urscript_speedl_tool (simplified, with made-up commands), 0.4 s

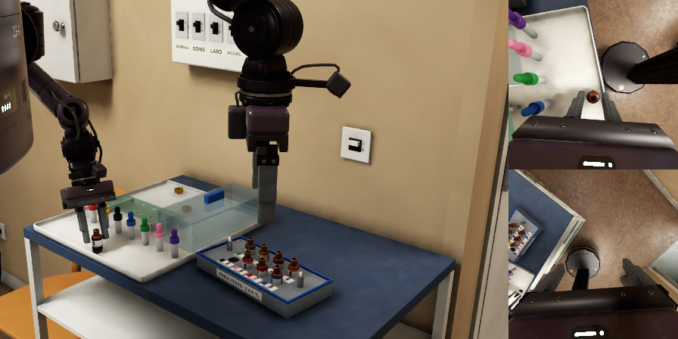R 16 265 700, 0 100 0, 5 0 -100, 110. L -353 575 1236, 19 94 -28, -82 0 -57, 33. Base. Camera 620, 1 31 95, 100 -2 0

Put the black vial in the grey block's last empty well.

right: speedl(in_tool([0.000, 0.000, 0.000, 0.00, 0.00, 0.00]), a=5)
right: rq_move(0)
left: speedl(in_tool([-0.001, -0.001, 0.006, 0.00, 0.00, 0.00]), a=5)
left: rq_move(255)
set_base([0.000, 0.000, 0.000])
